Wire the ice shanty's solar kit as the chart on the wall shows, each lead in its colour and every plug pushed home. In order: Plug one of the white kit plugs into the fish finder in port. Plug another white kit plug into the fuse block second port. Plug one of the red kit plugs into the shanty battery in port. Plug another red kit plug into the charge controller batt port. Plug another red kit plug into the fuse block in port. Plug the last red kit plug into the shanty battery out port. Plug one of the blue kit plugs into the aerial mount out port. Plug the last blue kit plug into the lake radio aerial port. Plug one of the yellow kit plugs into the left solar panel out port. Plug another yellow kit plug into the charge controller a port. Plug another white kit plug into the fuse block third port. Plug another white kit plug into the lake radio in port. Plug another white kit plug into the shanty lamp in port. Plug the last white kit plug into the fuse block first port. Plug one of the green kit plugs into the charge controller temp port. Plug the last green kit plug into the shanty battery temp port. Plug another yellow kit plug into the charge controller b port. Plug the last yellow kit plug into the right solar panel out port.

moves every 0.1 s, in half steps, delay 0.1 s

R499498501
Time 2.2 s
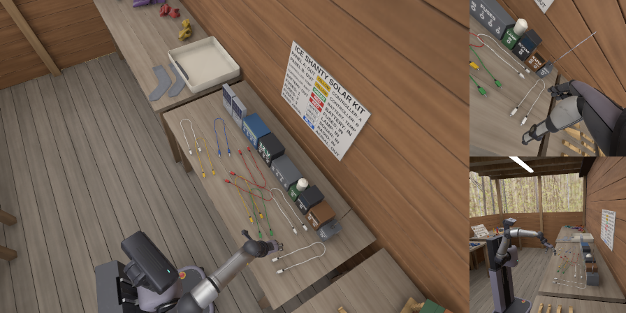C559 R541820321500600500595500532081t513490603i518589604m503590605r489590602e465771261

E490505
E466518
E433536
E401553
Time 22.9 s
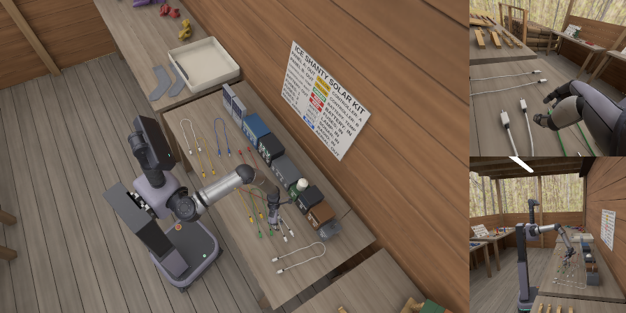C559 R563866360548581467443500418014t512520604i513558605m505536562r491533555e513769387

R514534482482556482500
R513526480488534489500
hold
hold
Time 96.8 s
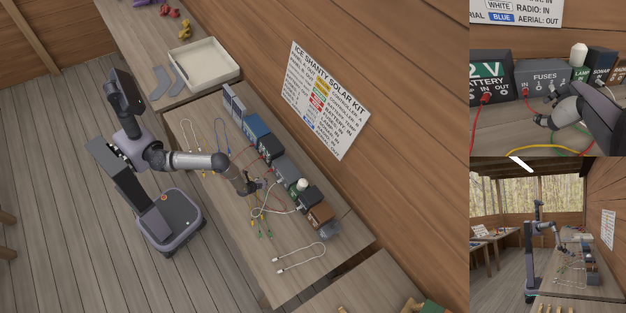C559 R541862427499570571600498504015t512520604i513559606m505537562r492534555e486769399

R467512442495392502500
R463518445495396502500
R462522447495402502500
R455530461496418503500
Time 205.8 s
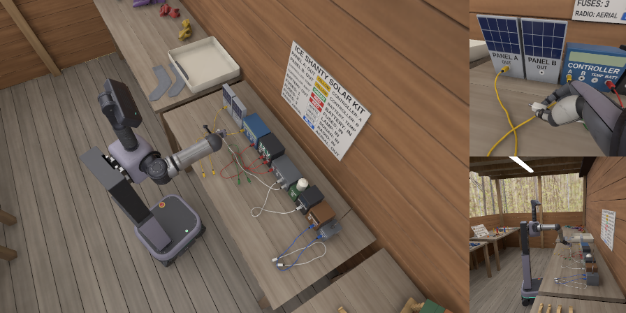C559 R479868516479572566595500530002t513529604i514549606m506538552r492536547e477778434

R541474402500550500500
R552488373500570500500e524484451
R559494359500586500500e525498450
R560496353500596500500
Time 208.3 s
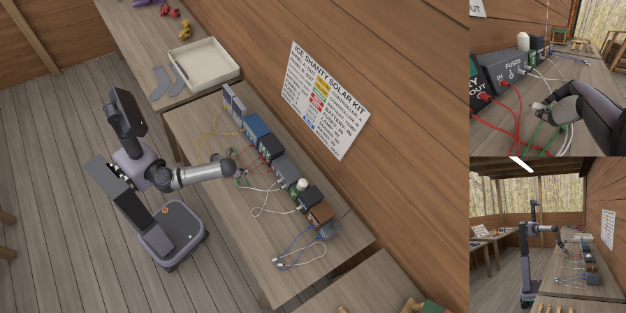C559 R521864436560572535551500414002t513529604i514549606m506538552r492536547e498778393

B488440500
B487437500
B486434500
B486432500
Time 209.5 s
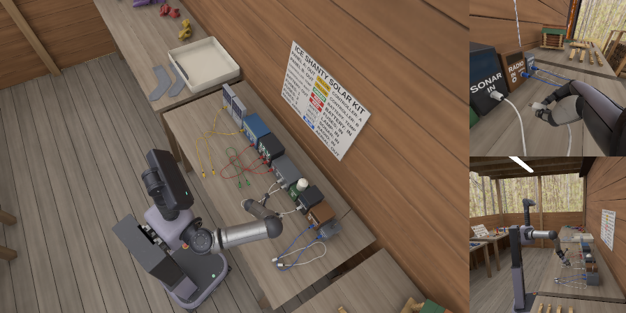C559 R567864368559572536551500414002t513529604i514549606m506538552r492536547e544778327

B494472500
B496480500
B498489500
hold
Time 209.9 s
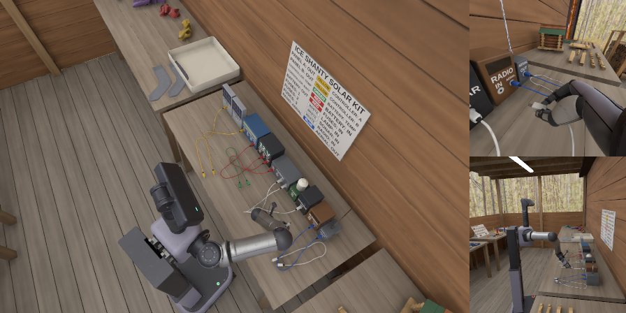C559 R573864360559572536551500414002t513529604i514549606m506538552r492536547e548778320

hold
hold
hold
hold
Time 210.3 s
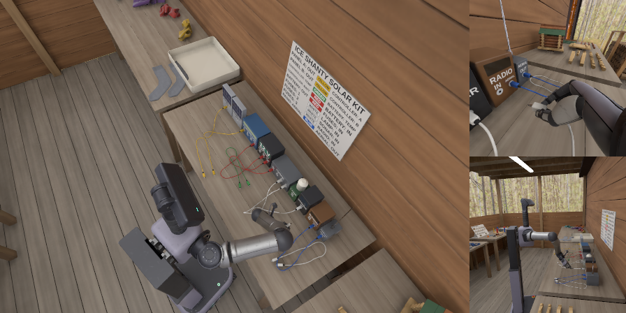C559 R573864359559572535551500414002t513529604i514549606m506538552r492536547e549778319

R524510506
R552520517500502500500
R583532527
R603536533
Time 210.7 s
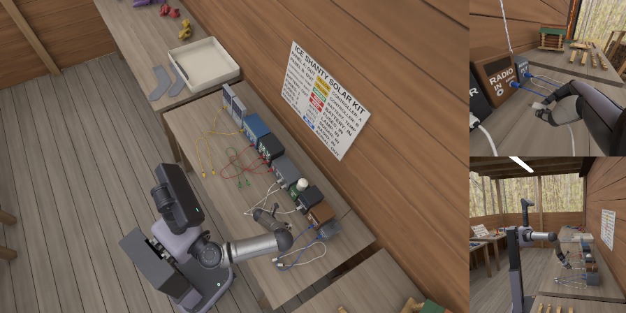C559 R578866360560572535551500414002t513529604i514549606m506538552r492536547e549780321

R603534537501502498500
R590526540
R558514531
R531504519
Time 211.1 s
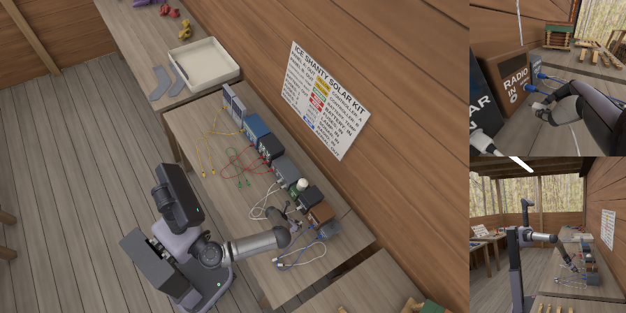C559 R594872366560572535550500413002t513529604i514549606m506538552r492536547e548786326

hold
hold
hold
hold
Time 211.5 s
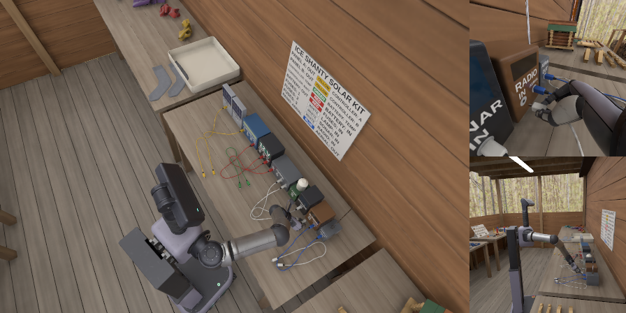C559 R597872368560572535550500413002t513529604i514549606m506538552r492536547e547786326

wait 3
R500498504500514500500
R502496508500524500500
R503496511500524500500
R506498510
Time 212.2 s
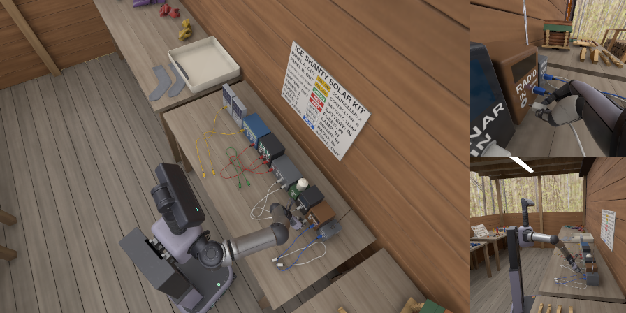C559 R597872368563572530543500410002t513529604i514549606m506538552r492536547e547787328

R508498507
R511498506
R510498507
R509498509
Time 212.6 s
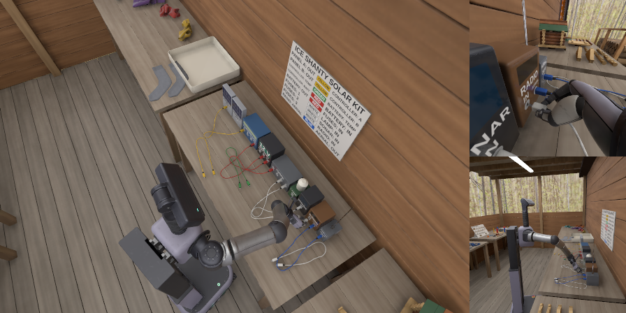C559 R599872369564572527539500408002t513529604i514549606m506538552r492536547e546789331

R508496511
R510496510
R514496512
R516498513
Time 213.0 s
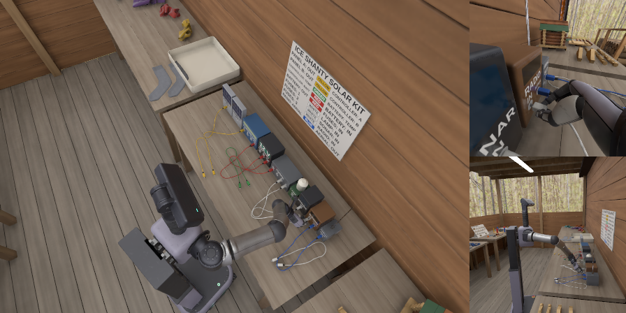C559 R600872370564572527539500408002t512529604i513549606m506538552r492536547e545790331

R517498516
R517500516
R517500516
R514500512
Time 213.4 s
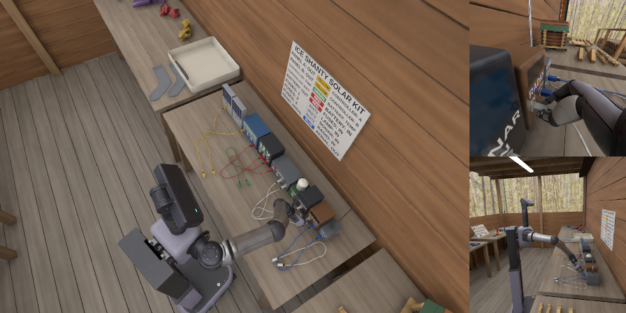C559 R602872371564572527539500408002t511530604i513550606m506538552r492536547e545790332

hold
R512500511
Rt508526488
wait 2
R506500506
R499500502
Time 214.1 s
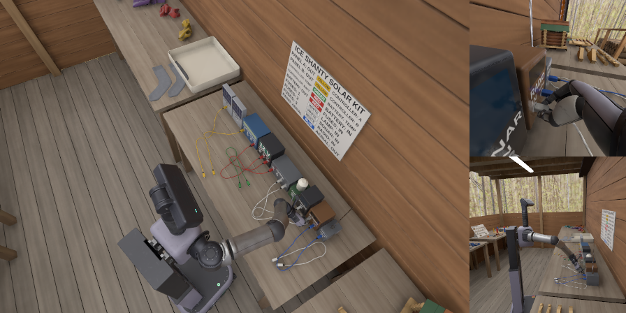C559 R602872371564572527539500408001t509530604i513550606m506538552r492536547e545791333

R496500500
R495500497t506520492i504478490
R495500497t502507498i501492498
Rt499500500i500501500
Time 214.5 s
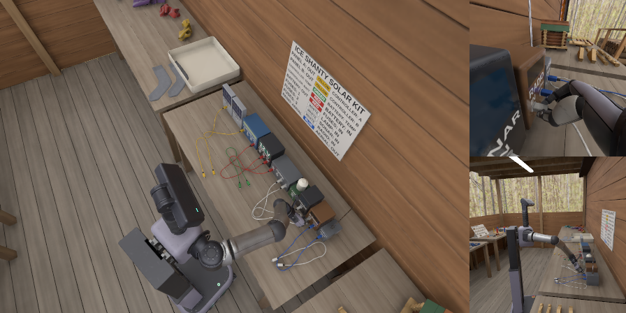C559 R602872371564572527539500408002t511530604i513550606m506538552r492536547e545790332

Rt499498500i500502500
Rt499497499i500503499
Rt499496499i499504499
Rt500494500i499506500m500499504r500499504
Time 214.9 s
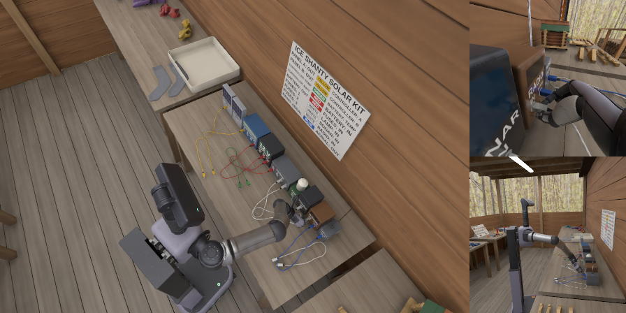C559 R602872371564572527539500408006t511527604i513553606m506538552r492536547e545790331

Rt501496501i499504500m500499505
Rt502498501i500501500m500500506r500499505
Rm500500505r500499504
R497496501m500501503r500499504
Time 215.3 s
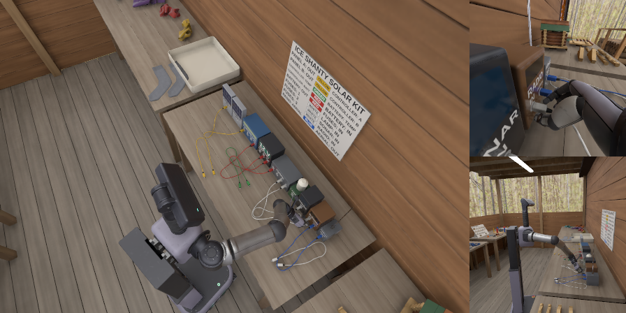C559 R601872371564572527539500408013t511522605i513558606m506537557r492535551e545790331

Rm500500502
R496492500t501498500i500501500m500500502
R484474491
R470452479501496498500t500498500
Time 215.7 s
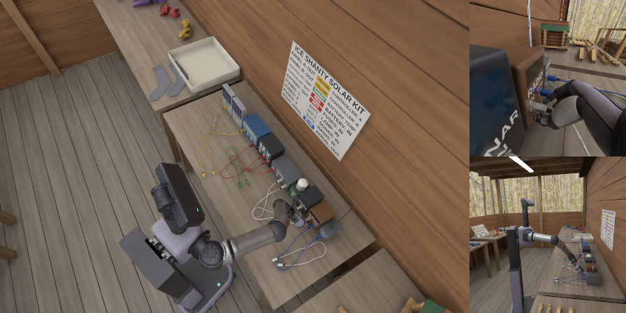C559 R601871371564572527539500408013t513521605i513558606m506537561r492534555e545790331

R452444449504480493500m500500501
R438452421508458486500e528432390
R437472402513436480500e524446363
R440490401520418476500e515470349
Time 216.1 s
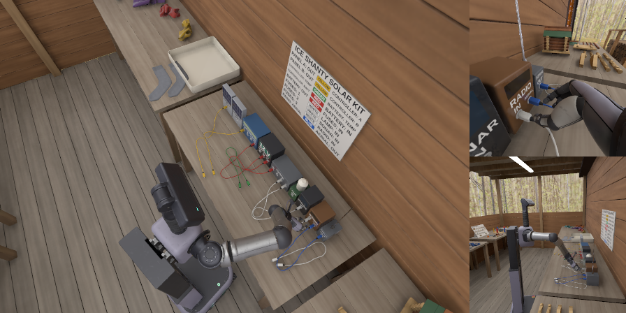C559 R595864363563568537551499414015t513520605i513558606m506537562r492534555e548780322

R447500412525408479500e503486343
R453504427527402483500
R461504438527402487500
R466504445525400491500
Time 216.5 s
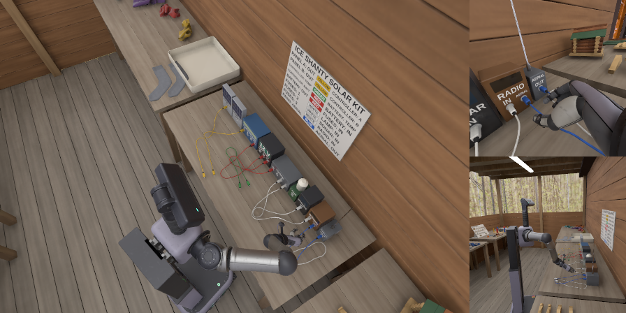C559 R588862350543554572586500449015t512520605i513558606m506537562r492534555e550776298

R471506448522400494500e469512393
R476510451515398497500e480510439
R483512452510396499500e498510492
R485512456503394499500e515516540
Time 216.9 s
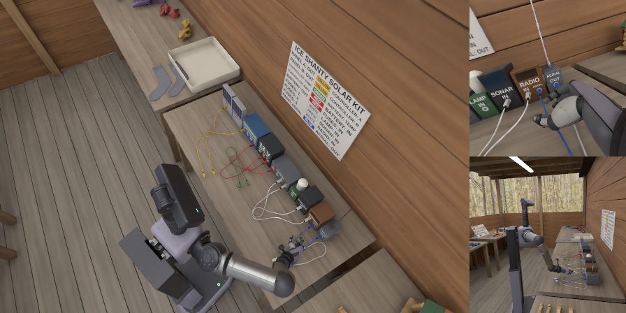C559 R582862343500541591600499501015t512520605i513558606m506537562r492534555e546778280

R485510460497392501500e522524569
R482508470493392501500
R482506474489392499500
R480506478486394492500
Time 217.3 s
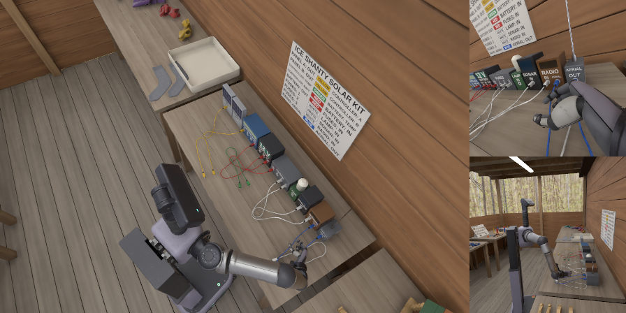C559 R579864336445543572579498562015t512520605i513558606m506537562r492534555e549784291

R481506481484396487500
R480506482485398481500
R480506482488400475500
R477506483493400471500
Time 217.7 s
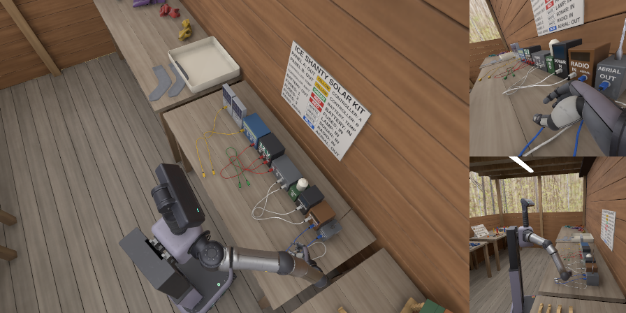C559 R575865331420554528533499594015t512520605i513558606m506537562r492534555e550795303

R475508484497400469500
R470512484500404466500
R464522483502420471500
R459530483503438477500e502476538
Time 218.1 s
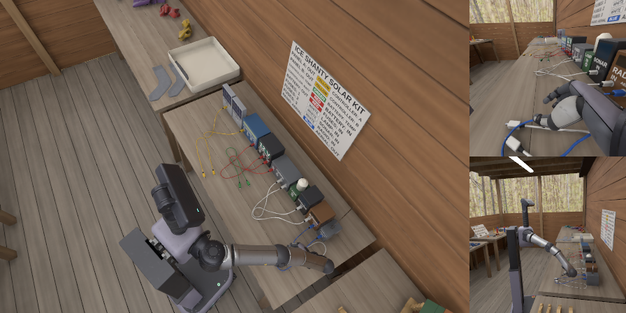C559 R571868327428568486481499598015t512520605i513558606m506537562r492534555e548800311

R466526486503462486500
R478514490
hold
hold
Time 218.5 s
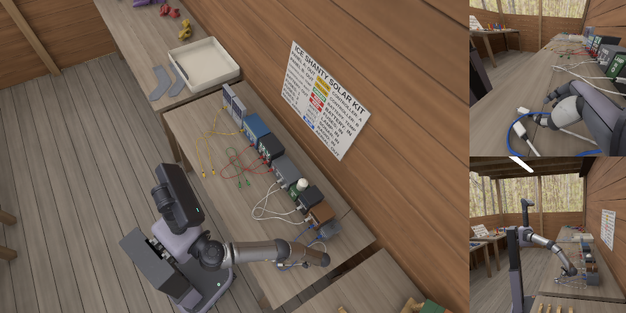C559 R568872325435572476465500594015t512520605i513558606m506537562r492534555e549797314

hold
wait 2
R477506492t500503499i500497499
R452512483t501509498i501491498m500500499r500500499
R431524476t500504499i500496499m499500500r500500501
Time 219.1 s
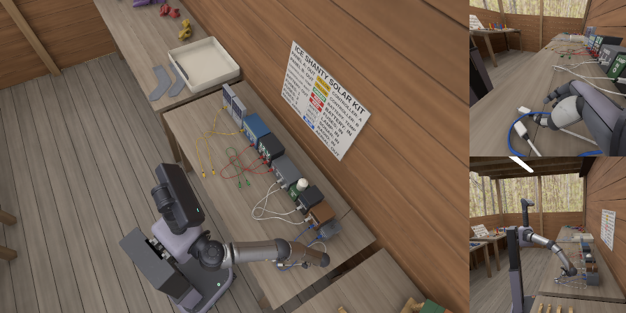C559 R567872324435572476465500594014t512521605i513558605m506537562r492534555e549796314

R426532474t501509498i501492498m500500499r500500499e501470514
R441540479t501514496i502487496m500500497r500500497e499502515
R465544488t500498501i500501501m500500501r499500500e494526511
R487534495t499492502i498508502r500500501e495534504
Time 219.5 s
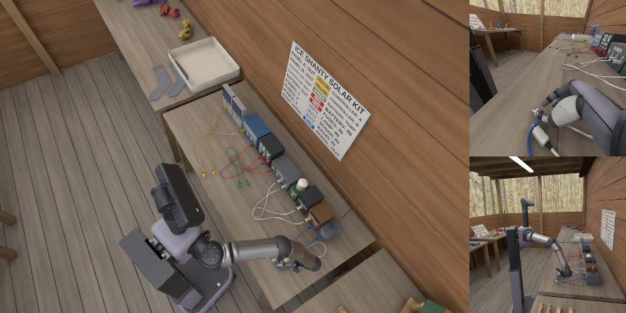C559 R556878320435572476465500594000t514534601i514545602m505537560r492534553e549792317

R500520500498498499500t498489503i498510503m500500502r500500502e498528499
R506518501t496488503i498513504
R514518503t498495501i497515505
R517516502498500499500t499499500i496518505
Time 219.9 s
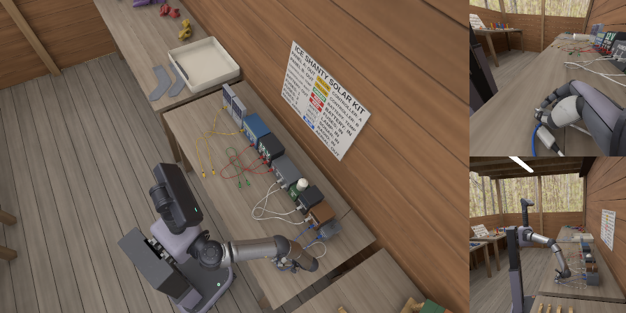C559 R555879320435572475464500593005t513523604i515545602m505537562r492534555e549794317

Rt500507500i497511504
R512518504i497506503
Rt500506500i498504503
Rt500506500i498504503
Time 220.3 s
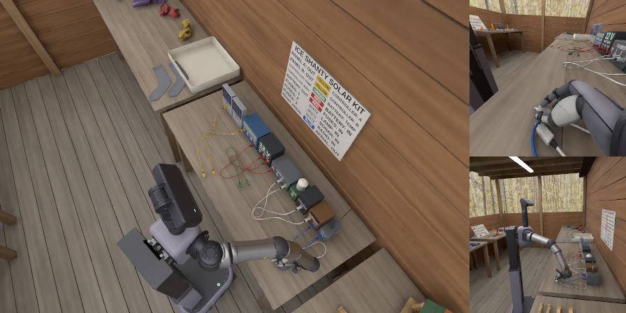C559 R556879321434571475464499593001t513527605i515545603m505537562r492534555e548796316

Rt500501500i498503503
Ri498502502
Ri498501502
R505520498i498501502
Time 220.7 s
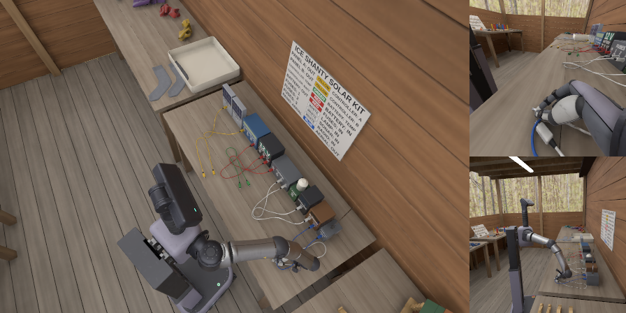C559 R557879321434571475464499593000t513527605i515542604m505537562r492534555e548796317

Ri499501501
Ri499501500
Ri499500500
Ri499502501
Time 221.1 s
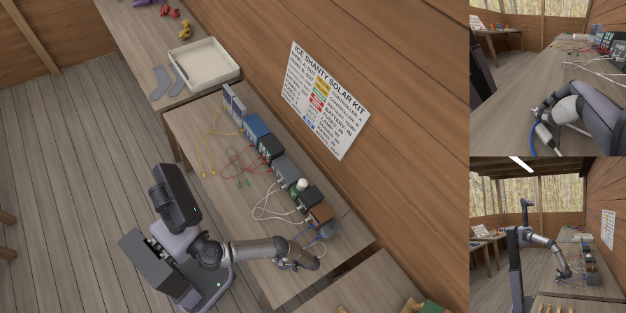C559 R557879321434571475464499593000t514527605i515538603m505537562r492534555e548796317

hold
Ri499503501
hold
Ri499504502
hold
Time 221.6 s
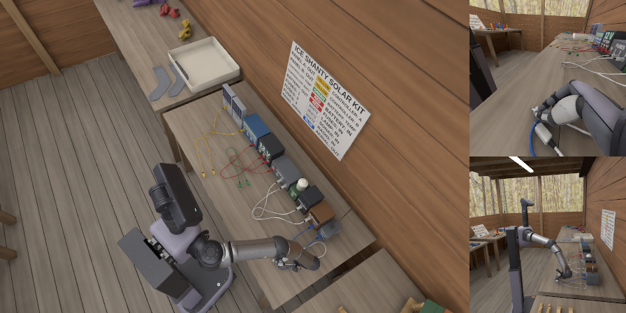C559 R557879321434571475464500593000t514526605i516535602m505537562r492534555e549796317

hold
Rt499507499
Rt499515497i500499500m500500499r500500499
R497514496m500500498r500500498
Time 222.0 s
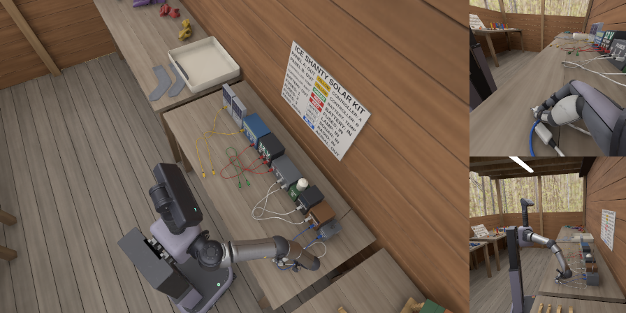C559 R557879321435571475464500593000t514526606i516534602m505537562r492534555e549796317

R480500496i500498499
R458478498t499514496i500497499m500500498
R449450498t500514496
R452426501r500501499
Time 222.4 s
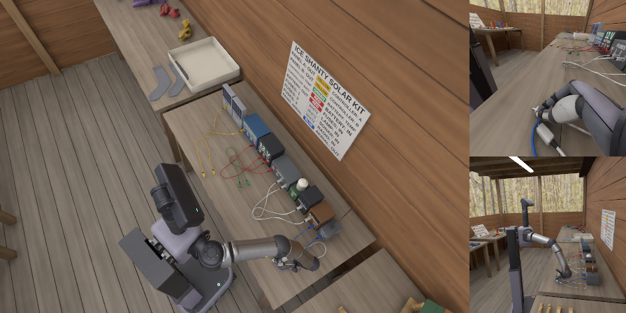C559 R556879321435572475464500593000t512529606i515536603m505537560r492534553e549792318

R470434502t501513496i501493497m500500499
R484460500t502514496i502492497r500500499
Rt501507498i500501500r500500499
Ri500502501m500500501r500500501
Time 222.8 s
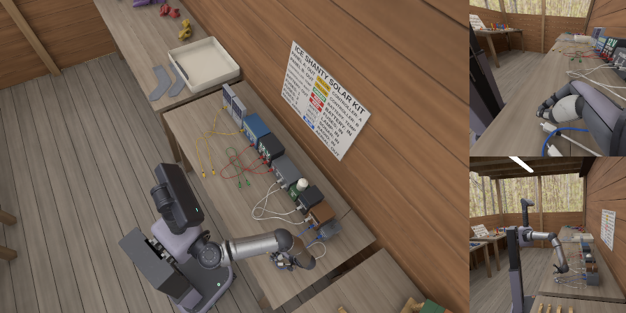C559 R550869321435572475464500593000t511530605i515537603m505537559r492535552e549779320

Rt502511497i501497499r500500501
Rt502514496i501491497m500500498r500500498
Rt501507498i500497499
Rt501504499i500499500
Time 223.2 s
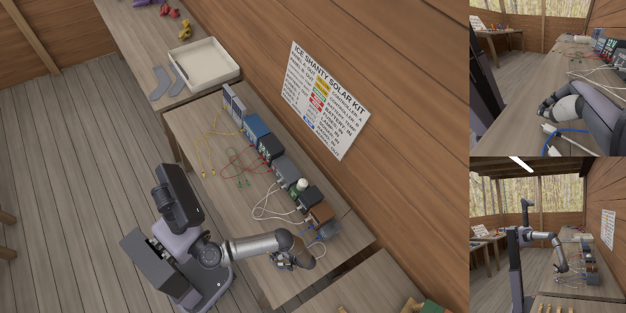C559 R550869321435572475464500593000t511533605i514540605m505537559r492534552e549778320

Rm500500501r500500501
Ri501499499r500500502
Rm500500502
Rt501502499i500501500m500500502r500500502
R497500501t501501499i499503501m500500502
Rt501502499m500500502r500500502
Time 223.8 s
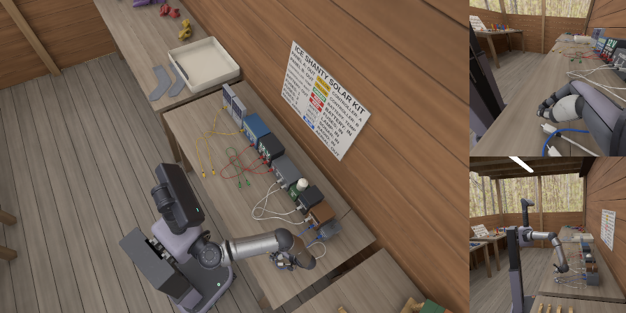C559 R550869321435572475464500593000t511532605i515540605m505537560r492534553e549778320

Rt501505499i500501500
R499500502t502511497i502492497m500499500r500499500
Rt503520492i504481491m500500498r500500498
Rt502512495i502488495m500500497
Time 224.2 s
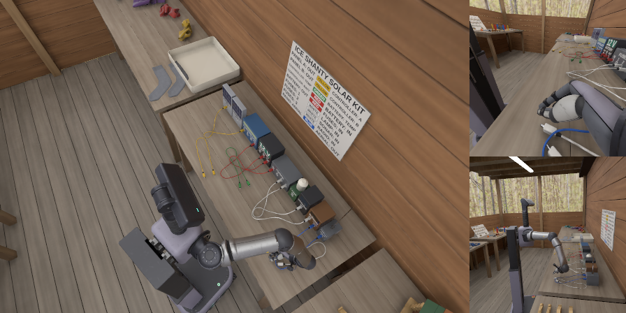C559 R550869321435572475464500593000t511535604i515541605m505536560r492534554e549778320

Rt501503499i500497499r500500498
Rt502502499i499499499m500500497r500500498
Rt502499500i497501500m500500499
Rt502494500i499505501m500500501r500500501
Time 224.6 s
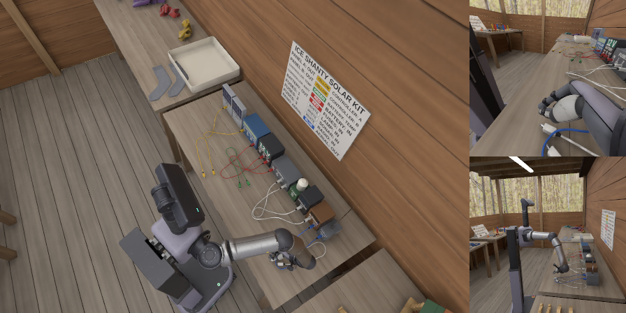C559 R550869321435572475464500593000t510535604i516542605m505537557r491534551e549779320

Rt502487500i499513501m500500505r500500504
Rt502486501i499516501
Ri498512500r500500503
hold
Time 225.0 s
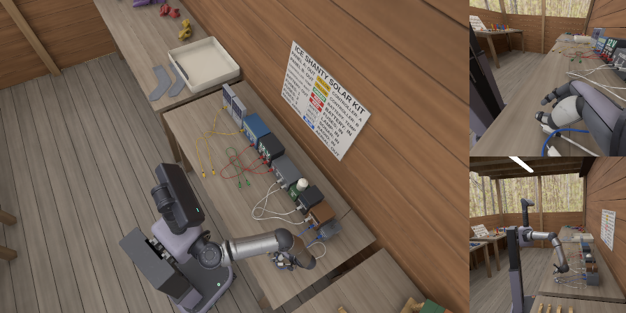C559 R550869321435572475464500593010t512523604i515555606m505537561r491534555e549779320

Rt500499500i498501499
hold
R503508499500502500500
R514524499500504500500
R522540498500506500500
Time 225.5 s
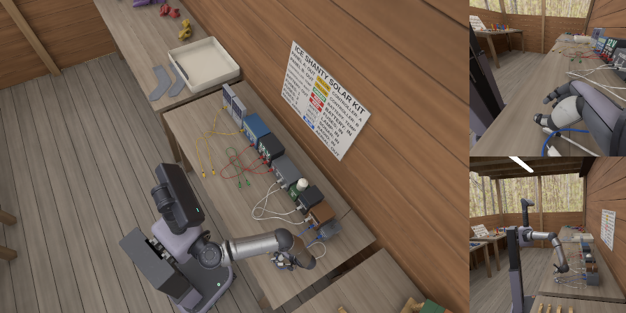C559 R550869321435572475464500593013t512521604i513557605m506537562r491534556e549779320

R523552499500508500500
R519556499t501501500
R509550500501506498500
R503538499t501505500i500497500
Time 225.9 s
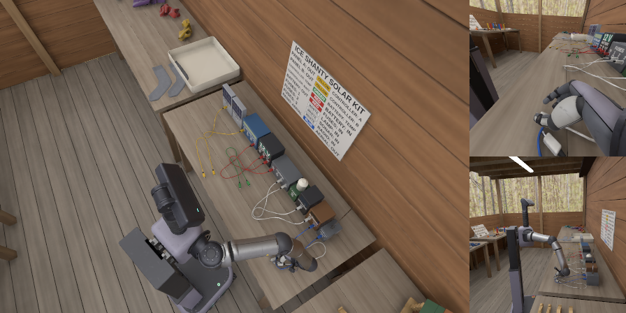C559 R554878321434571477468500595013t512521604i513557605m506537562r491534556e549791318

Rt500504500
Rt500504500i500496500
Rt500503500i500496500
Rt499503500i500496500
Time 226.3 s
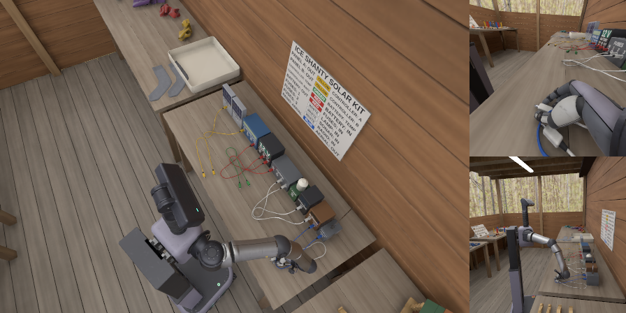C559 R554882321434572479469500595007t513526604i513554605m506537562r491534555e549794317

Rt499503500i500496500
Rt499504500i499500500
Rt499505500
Rt499502500i500499500
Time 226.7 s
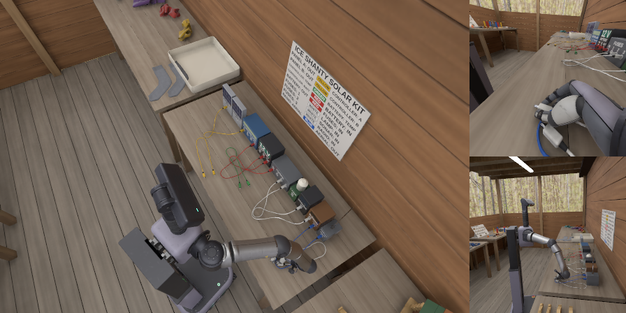C559 R554882321434572479469500595005t514527605i513552606m506537562r491534556e549794317

Rt499507498i501492498r500500499
Rt500513495i502485495m500500497r500500497
Rt501518493i504481493
R496500500i503482493
R491500500m500500497r500500498e502494492
